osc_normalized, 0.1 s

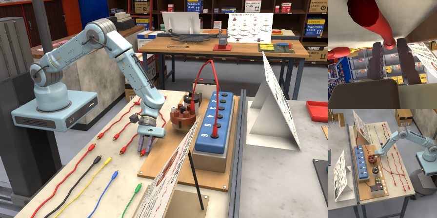R 607 -226 16, -1 -74 -67, 100 -2 0, 20. Base. Camera 943 -998 575, -27 86 -43, 96 29 -3

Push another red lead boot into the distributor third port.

[0.000, 0.000, 0.000, 0.000, 0.000, 0.000, 1.00, 0.000, 0.000, 0.000]
